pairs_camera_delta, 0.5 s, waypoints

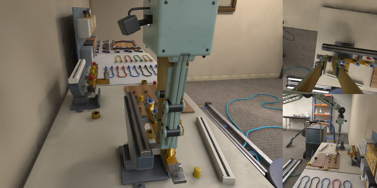R 50 76 394, -1 92 39, -16 -39 91, 19. Base. Camera 379, 1 -92 -39

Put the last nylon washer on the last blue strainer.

position x=-1 y=+4 z=+2 grip=+15 | base forward=+0 left=+0 turn_left=+0.0
